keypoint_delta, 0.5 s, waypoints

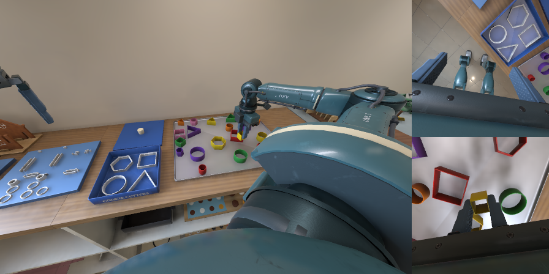R 168 396 495, 1 100 -1, 41 -1 -91, 27. L -385 158 210, 0 100 0, 70 0 72, 110. Base. Head -46 40. Camera 481, 0 64 76, 100 0 0

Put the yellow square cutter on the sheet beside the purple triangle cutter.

R344507550494500493504501508 B500500500
